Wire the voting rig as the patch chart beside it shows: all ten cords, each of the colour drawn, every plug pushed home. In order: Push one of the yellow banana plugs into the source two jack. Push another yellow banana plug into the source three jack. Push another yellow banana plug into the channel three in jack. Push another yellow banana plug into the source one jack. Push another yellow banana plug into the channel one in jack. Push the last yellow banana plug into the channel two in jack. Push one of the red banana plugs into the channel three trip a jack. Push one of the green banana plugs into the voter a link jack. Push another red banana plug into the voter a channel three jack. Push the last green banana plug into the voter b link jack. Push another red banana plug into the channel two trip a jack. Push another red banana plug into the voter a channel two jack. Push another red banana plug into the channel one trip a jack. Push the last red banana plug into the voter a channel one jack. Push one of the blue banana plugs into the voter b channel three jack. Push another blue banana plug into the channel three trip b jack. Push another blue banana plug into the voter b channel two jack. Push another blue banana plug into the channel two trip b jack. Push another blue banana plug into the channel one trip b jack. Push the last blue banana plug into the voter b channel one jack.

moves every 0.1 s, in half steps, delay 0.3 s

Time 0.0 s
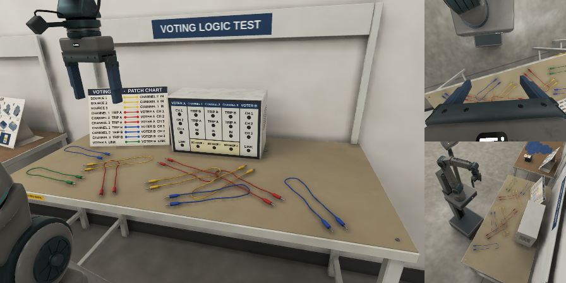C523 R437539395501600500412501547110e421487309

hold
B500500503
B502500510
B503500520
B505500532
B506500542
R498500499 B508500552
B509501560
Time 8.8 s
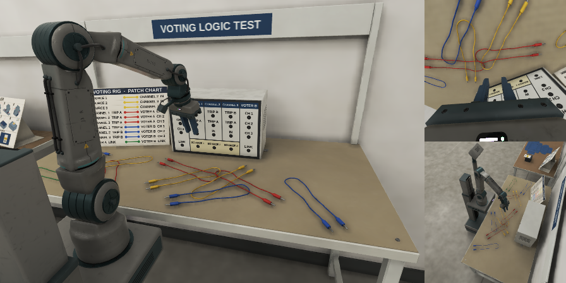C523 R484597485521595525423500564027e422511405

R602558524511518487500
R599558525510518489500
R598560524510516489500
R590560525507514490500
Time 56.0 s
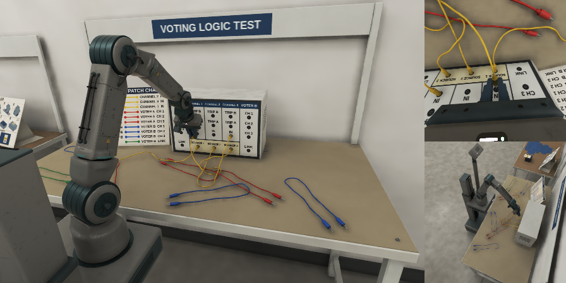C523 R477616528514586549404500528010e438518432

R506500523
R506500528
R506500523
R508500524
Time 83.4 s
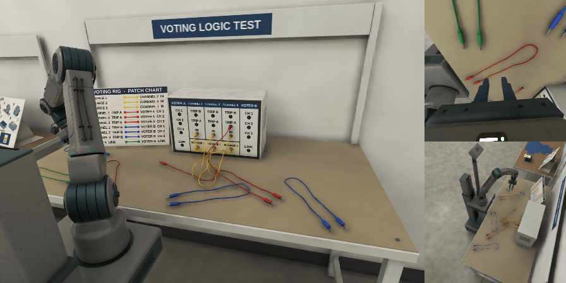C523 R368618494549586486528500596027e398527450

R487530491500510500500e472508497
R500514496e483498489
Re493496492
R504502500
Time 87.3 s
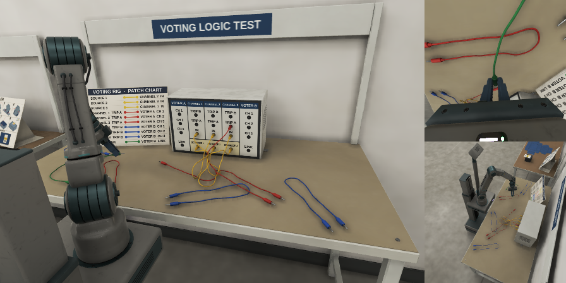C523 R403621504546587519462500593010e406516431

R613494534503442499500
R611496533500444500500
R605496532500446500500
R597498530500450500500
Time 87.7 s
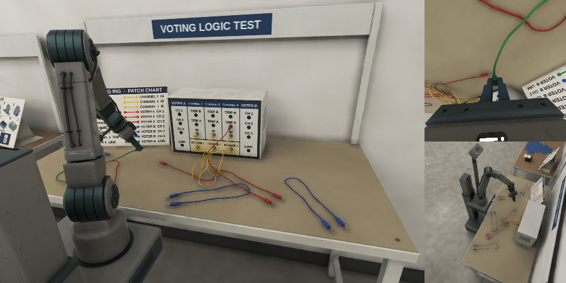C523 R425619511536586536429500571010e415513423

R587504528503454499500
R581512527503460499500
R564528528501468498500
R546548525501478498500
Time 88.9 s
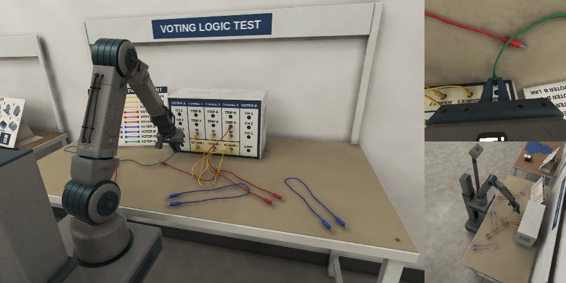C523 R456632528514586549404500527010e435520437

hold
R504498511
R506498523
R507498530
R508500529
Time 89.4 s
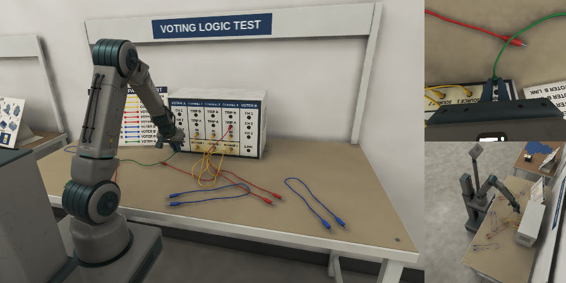C523 R456632529514586549404500527010e435521438

R507500526
R507502521
R505502521
R505500521
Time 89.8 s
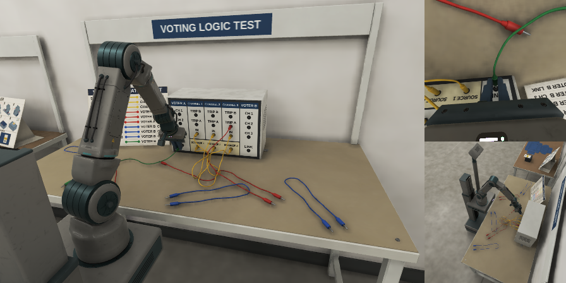C523 R458632535514586549404500527010e437523441

R505500525
R506500528
R505500525
R505500525
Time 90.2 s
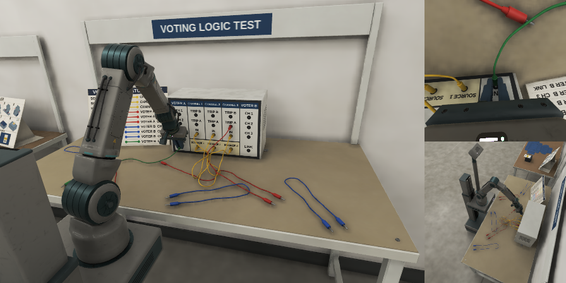C523 R459632539514587548404500527010e438524444

R505500521
hold
R502500510
R499500502
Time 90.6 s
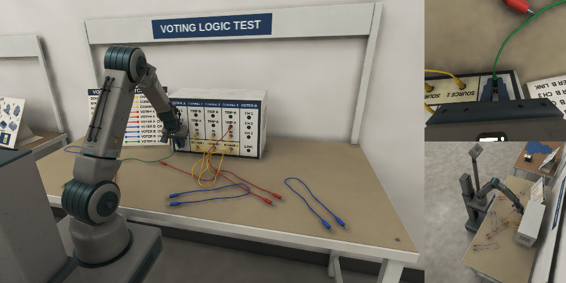C523 R460632540514587547404500527010e439526446

R498500499
R496500498
hold
hold
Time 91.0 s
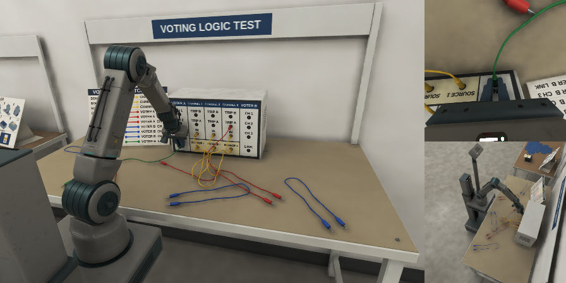C523 R460632540514586548404500527010e439525445

R498500499502498501517
hold
hold
hold
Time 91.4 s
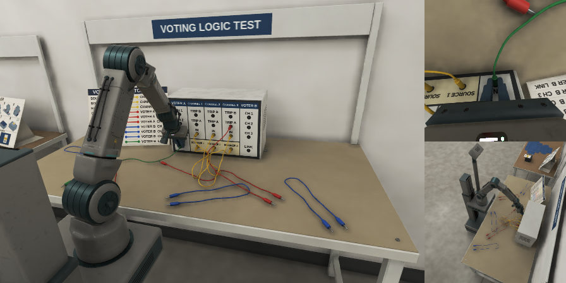C523 R460632540514586549404500527015e438525445

R496488489
R493470474
R486450455500494500500
R482438442498484499500
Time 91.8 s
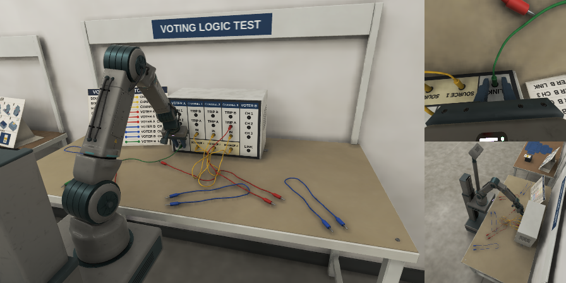C523 R459632540513586549403500526027e439524444

R479442438498468499500
R477456444498452499500e533482420
R478476454499440502500e547494436
R479488461499436502500e558504451
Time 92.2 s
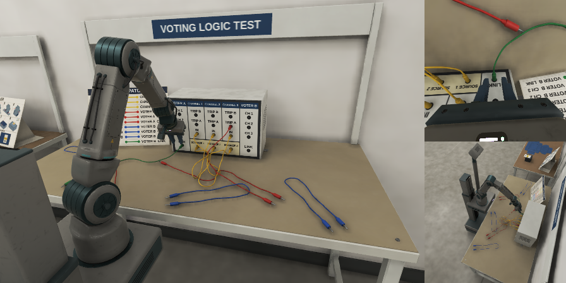C523 R456620529509586550401501516027e439518430

R479494465499434502500
R479500465500434500500
R479508465499434502500
R478514467499434502500
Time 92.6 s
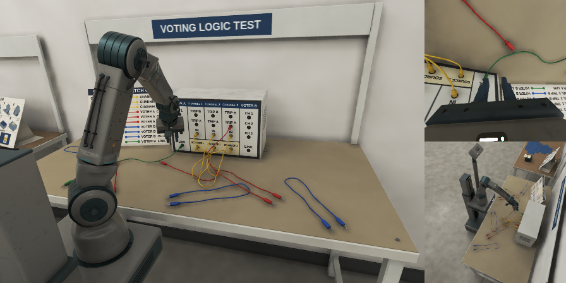C523 R452617520488587548403500474027e449518419

R478526473499440502500
R472540484500452500500
R474542494500468500500
R484528501
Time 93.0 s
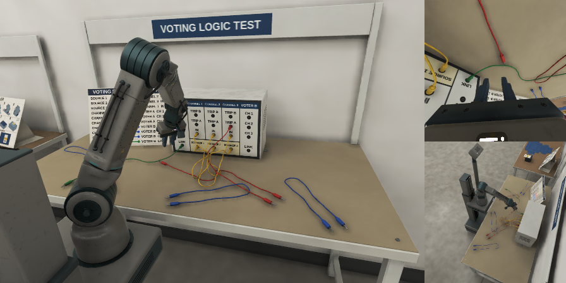C523 R448620514468587538424500435027e464524416

R492514503
hold
hold
hold
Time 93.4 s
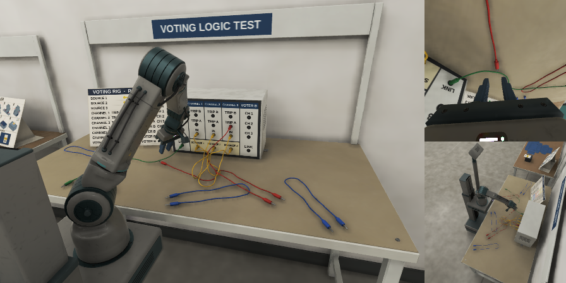C523 R444626513463587533434500425027e469528419

R500500500
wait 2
R496512500500498500473
R491526500500496500500
R489536499500494500500
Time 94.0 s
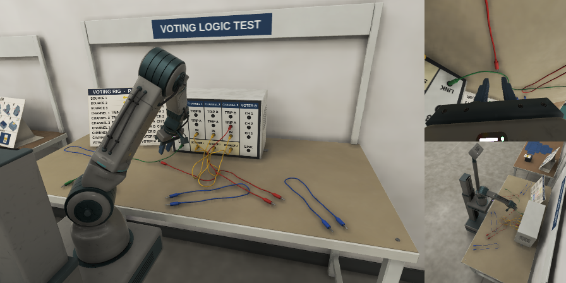C523 R444626514463587533434500425027e469528420

R491538500
R493536501500498500500
R496534503
R499520502
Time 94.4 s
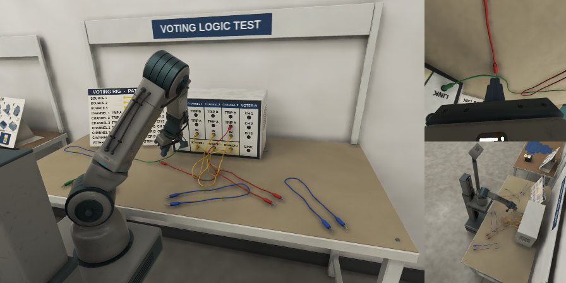C523 R442632514462587532436500423000e472531423

R500508500
hold
hold
R500500500
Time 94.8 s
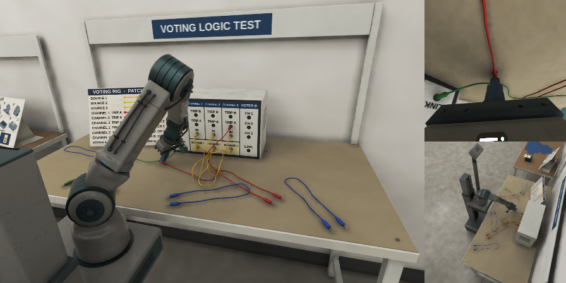C523 R441637514462587532436500423000e473533425

R500500500500500500527
hold
hold
hold
R500504500
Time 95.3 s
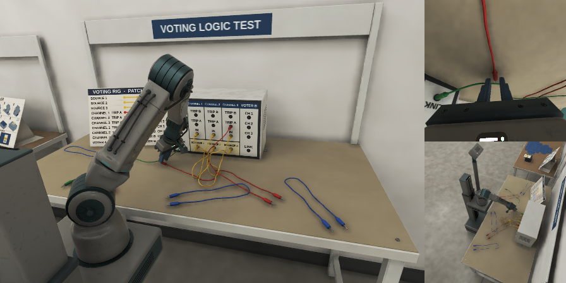C523 R441637514462587532436500423027e473533425

R500514500
R500520500
R498522499
R498518499
hold
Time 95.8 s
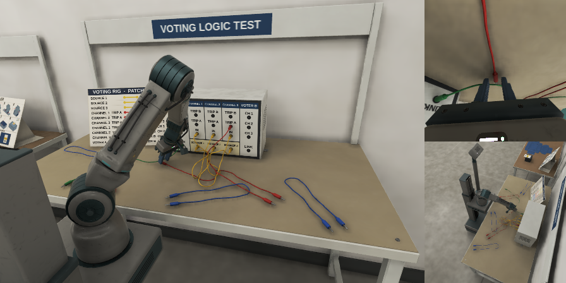C523 R442639514462587532436500423027e474534426

R500508500
hold
hold
R500508500500500500473
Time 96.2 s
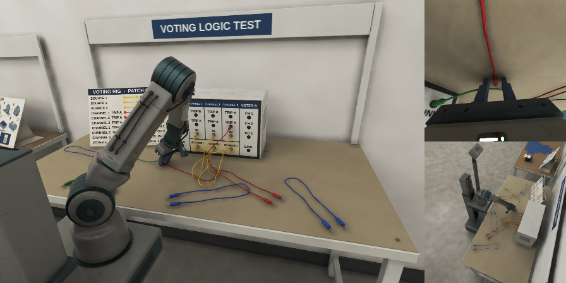C523 R441641514462587532436500423027e475535427

hold
hold
R499508502498500499500
R510502494
R526494479
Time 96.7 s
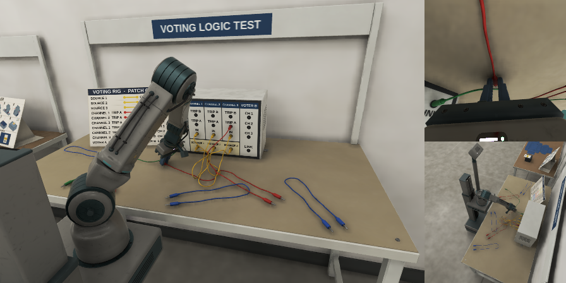C523 R441640514461586532436500423010e475535427

R538474468
R536444469
R523424480500502500500
R515414492500508500500
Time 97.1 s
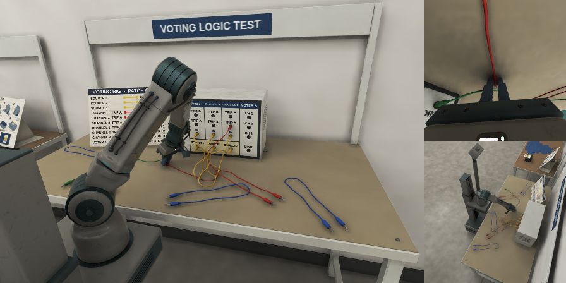C523 R446639510462587532436500423010e475534422

R511418501499524502500
R506430510499542502500
R506448514500556500500
R507464517500562500500
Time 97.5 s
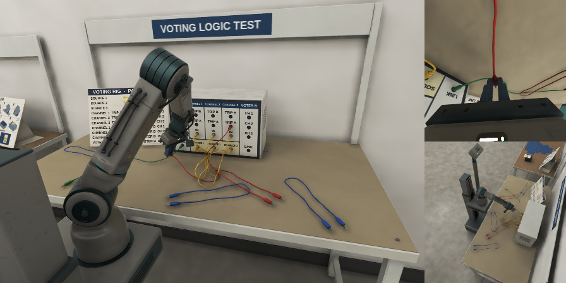C523 R450623508464587534431500428010e468526413

R509476518500564500500
R506482519502564501500
R506488519501564498500
R507494517501564498500
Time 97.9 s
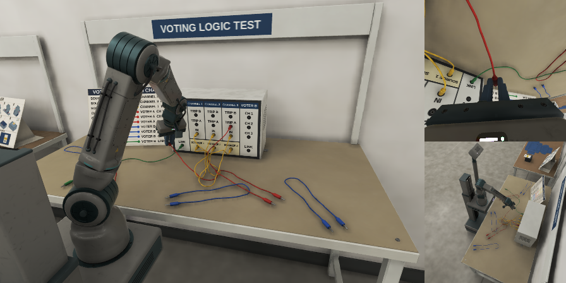C523 R451614511480587546408499462010e451517410

R511500523500562500500
R514504536500558500500e473502536
R516506548500546500500e499510547
R518512558500528500500
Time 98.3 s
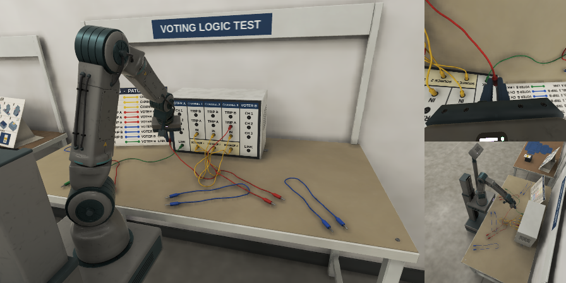C523 R452613515502586550400500504010e435513414

R517512555
R513510538500504500500
R506504519
hold
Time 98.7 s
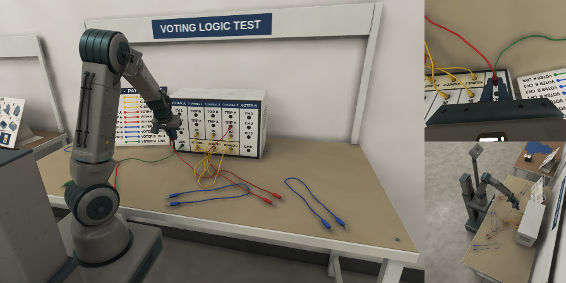C523 R455615526513587548403500526010e437516424

R501500503
hold
hold
hold
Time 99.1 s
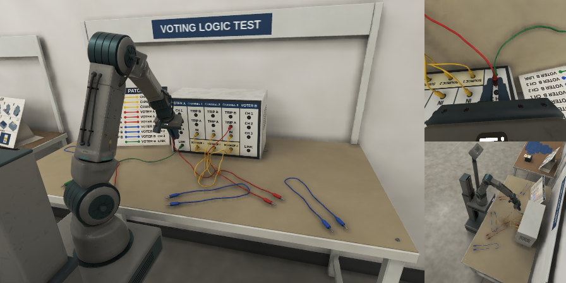C523 R456615528514586548404500527010e438517427

R504500511502500501500
R506500523503502499500
R509500531
R509498531
R510498525
R507502521502500501500
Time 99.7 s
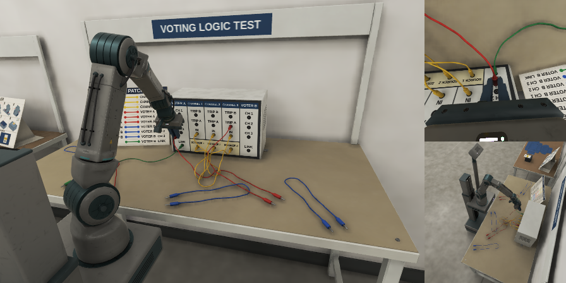C523 R457616531514586549404500527010e439518429

R505502521
R505500521
R506500523
R509500527
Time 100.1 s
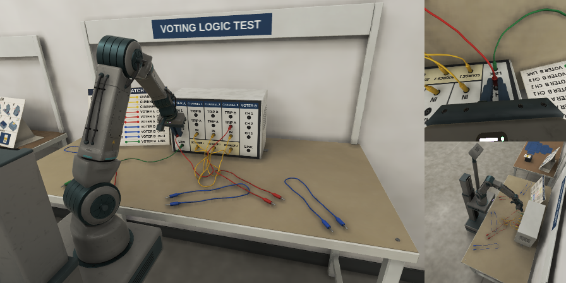C523 R459616536514586550404500527010e441520433

R506500523
R507500526
hold
hold
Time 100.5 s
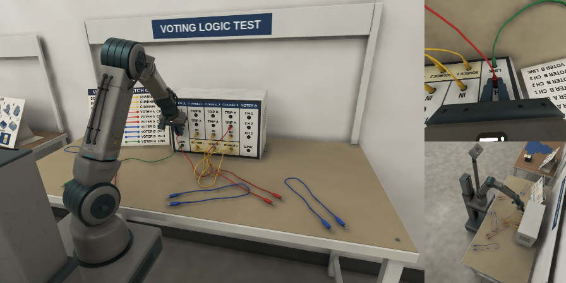C523 R459616539514586549404500527010e442521435

R502500510
R501500503
R500500500
R499500497
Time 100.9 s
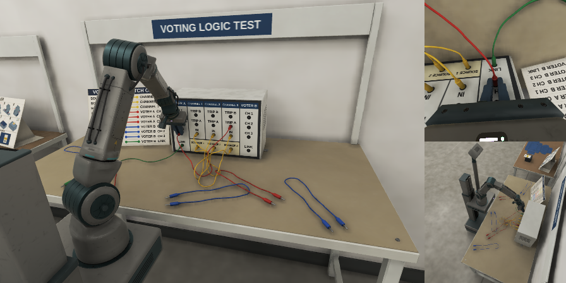C523 R460616540514587548404500528010e442521436

hold
hold
R498500499500500500517
hold
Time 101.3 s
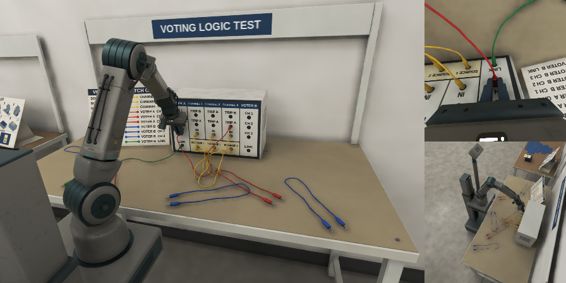C523 R460616540514586550404500527010e442521435

hold
hold
R502496496
R496482480
